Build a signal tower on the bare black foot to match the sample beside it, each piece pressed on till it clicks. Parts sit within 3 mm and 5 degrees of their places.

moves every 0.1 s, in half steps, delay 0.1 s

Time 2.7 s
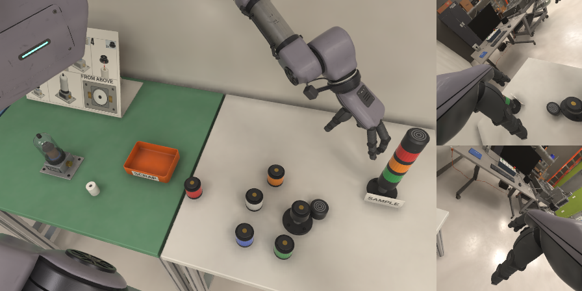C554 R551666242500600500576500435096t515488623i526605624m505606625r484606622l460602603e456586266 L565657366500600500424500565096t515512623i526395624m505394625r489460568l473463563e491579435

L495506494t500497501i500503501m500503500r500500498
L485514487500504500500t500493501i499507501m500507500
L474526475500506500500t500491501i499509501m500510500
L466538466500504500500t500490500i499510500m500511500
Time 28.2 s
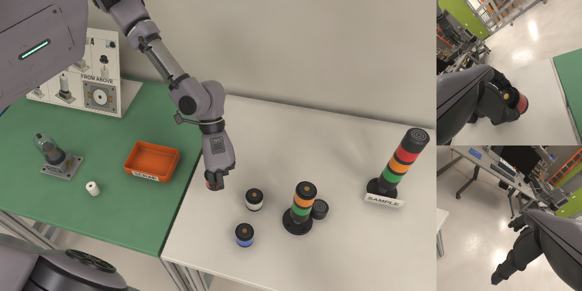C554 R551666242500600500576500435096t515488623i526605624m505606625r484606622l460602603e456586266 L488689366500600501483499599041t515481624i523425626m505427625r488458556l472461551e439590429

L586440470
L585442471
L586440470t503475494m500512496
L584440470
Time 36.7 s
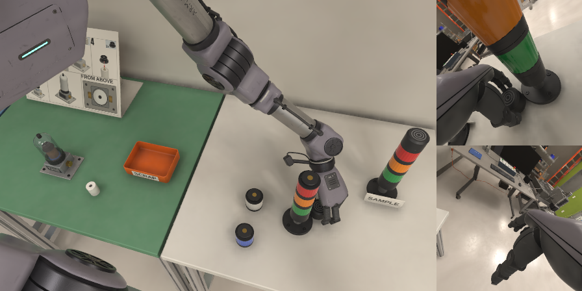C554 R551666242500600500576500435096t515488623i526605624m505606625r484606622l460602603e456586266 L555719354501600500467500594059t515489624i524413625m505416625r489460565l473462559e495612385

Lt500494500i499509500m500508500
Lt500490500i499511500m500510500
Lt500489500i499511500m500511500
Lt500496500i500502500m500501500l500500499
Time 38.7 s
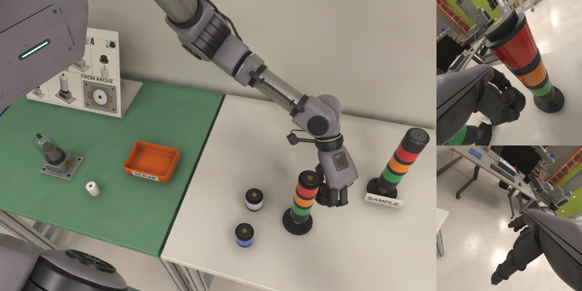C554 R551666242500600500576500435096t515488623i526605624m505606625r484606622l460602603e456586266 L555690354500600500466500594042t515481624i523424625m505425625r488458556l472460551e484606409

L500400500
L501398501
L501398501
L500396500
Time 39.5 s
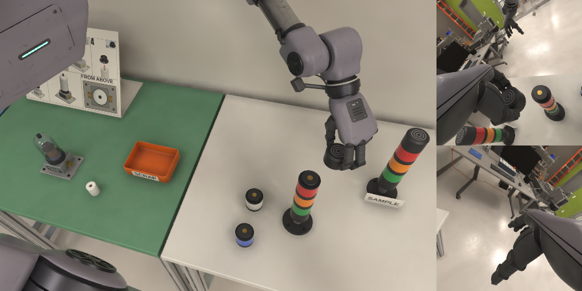C554 R551666243500600500576500435096t515488623i526605624m505606625r484606622l460602603e456586266 L550649352501600500466500594042t515481624i523423625m505425625r488457556l472460551e497572436

L438520473
L457534482
L478532490499500501500
L493522498
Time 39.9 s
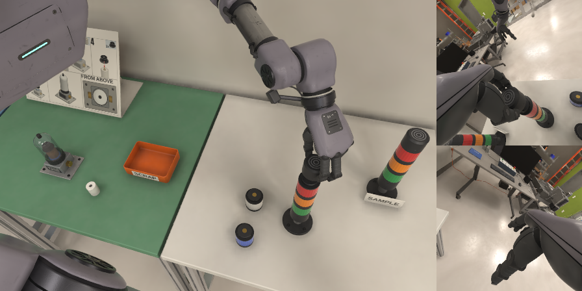C554 R551666242500600500576500435096t515488623i526605624m505606625r484606622l460602603e456586266 L540655347500600500466500594042t515481624i523423625m505425625r488457556l472460551e484586432

L500512500
hold
hold
hold
L501502501
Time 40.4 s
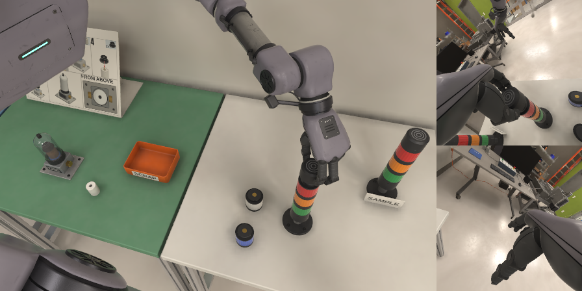C554 R551666242500600500576500435096t515488623i526605624m505606625r484606622l460602603e456586266 L540656347500600500466500594042t515481624i523423625m505425625r488457556l472460551e483588431

L501506501501500501500
L500510500
L500510500
L499510501
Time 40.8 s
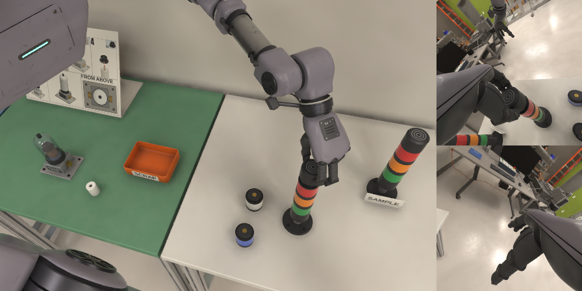C554 R551666242500600500576500435096t515488623i526605624m505606625r484606622l460602603e456586266 L540658347499600500466500594042t515481624i523423625m505425625r488457556l472460551e482590430

L500512500
L500512500
L500510500
L500510500
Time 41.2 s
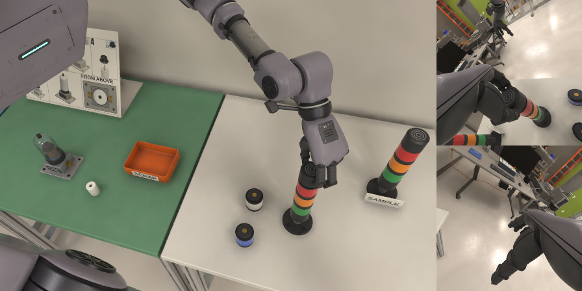C554 R551666242500600500576500435096t515488623i526605624m505606625r484606622l460602603e456586266 L540661348499600500466500594042t515481624i523423625m505425625r488457556l472460551e480592428

L500512500
L500512500
L499514501
L500500500
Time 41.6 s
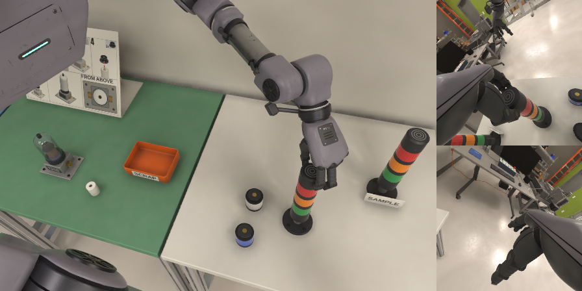C554 R551666243500600500576500435096t515488623i526605624m505606625r484606622l460602603e456586266 L540662347500600500466500594042t515482624i523424625m505426624r488457556l472460551e479594427

L499500501
hold
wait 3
L500498503
L500496503
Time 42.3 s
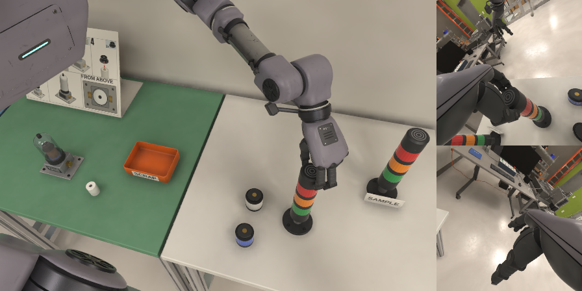C554 R551666242500600500576500435096t515488623i526605624m505606625r484606622l460602603e456586266 L540661347500600500466500594042t515482624i523424625m505426625r488457556l472460551e480593428

hold
hold
L500500500
hold
hold
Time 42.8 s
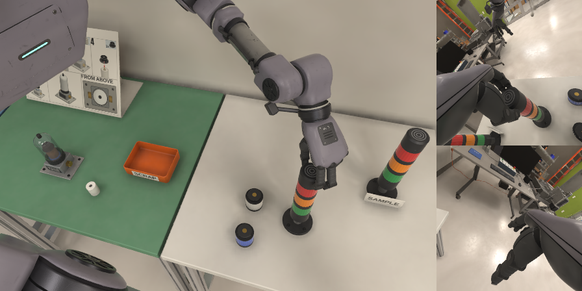C554 R551666242500600500576500435096t515488623i526605624m505606625r484606622l460602603e456586266 L540661347500600500466500594042t515482624i523423625m505425625r488457556l472460551e479593428

hold
Lt502481496i499510499m500509498
Lt500497500i500502500m500502500
Lt500501500i500499500m500499500
hold
Lt500500499i500499500m500499500
Lt500501500
Lt500504500i500496500m500496500
Lt500506500i501494500m500494500r500502504l500502503
Lt500504500r500501505l500501504
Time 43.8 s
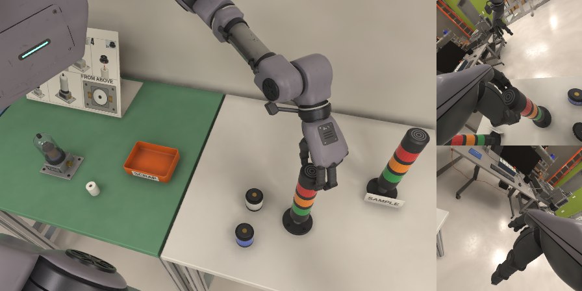C554 R551666242500600500576500435096t515488623i526605624m505606625r484606622l460602603e456586266 L540661347499600500466500594053t515487624i524418625m505420625r488458557l472460551e479593428

Lt500501500i500499500m500499500r500501505l500501505
L500494500t500502500i500499500m500498500r500501506l500501505
L500478500t500505500i500496500m500495500r500501505l500501504
L500462500t500508500i501492500m500491500l500501503
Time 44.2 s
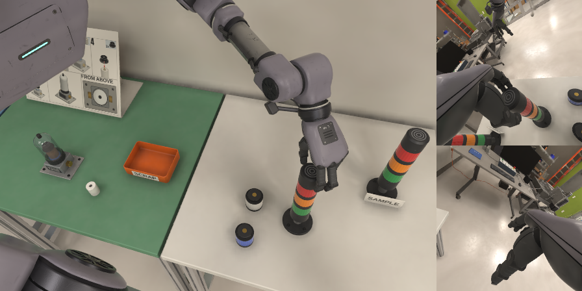C554 R551666242500600500576500435096t515488623i526605624m505606625r484606622l460602603e456586266 L540659348499600500466500594060t515490624i524415625m505416625r489460564l473462558e481591429

L501446499t500508500i501492500m500492500r500500502
L505436487i500496500
L513434467
L518442451m500499500
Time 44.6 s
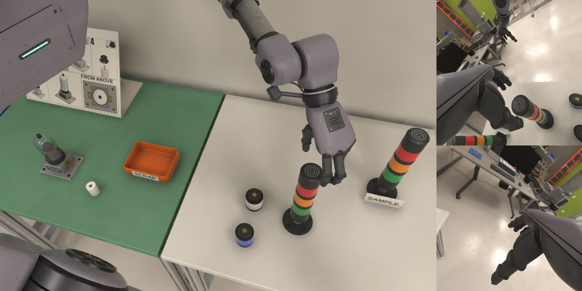C554 R551666243500600500576500435096t515488623i526605624m505606625r484606622l460602603e456586266 L541646344500600500466500594075t515498624i525408625m505408625r489460566l473462559e490582433

L518452448
L516466455
L511478468
L507486478
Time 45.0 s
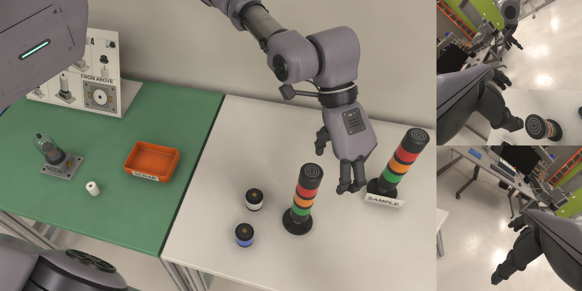C554 R551666242500600500576500435096t515488623i526605624m505606625r484606622l460602603e456586266 L545638335499600500466500594076t515498624i525408625m505408625r489460566l473462559e491592424

hold
hold
hold
hold
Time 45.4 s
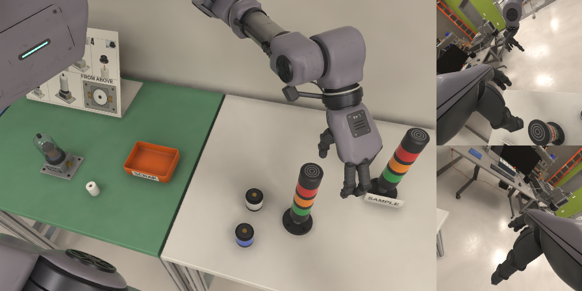C554 R551666242500600500576500435096t515488623i526605624m505606625r484606622l460602603e456586266 L545637333499600500466500594076t515498624i525408625m505408625r489460566l473462559e491594422

hold
hold
hold
hold
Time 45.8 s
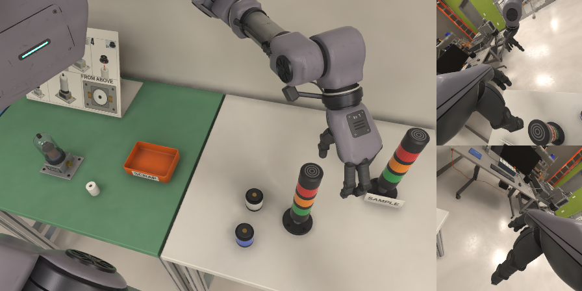C554 R551666242500600500576500435096t515488623i526605624m505606625r484606622l460602603e456586266 L545637333499600500466500594076t515498624i525408625m505408625r489460566l473462559e491594422

hold
hold
hold
hold
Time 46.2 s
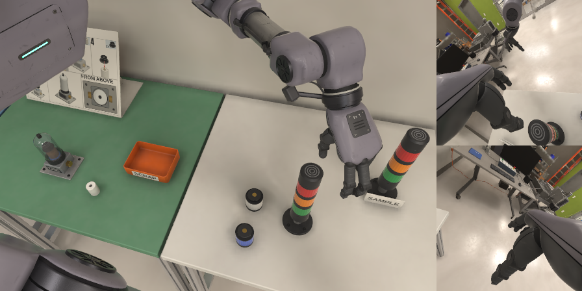C554 R551666242500600500576500435096t515488623i526605624m505606625r484606622l460602603e456586266 L545637333499600500466500594076t515498624i525408625m505408625r489460566l473462559e491594422

done
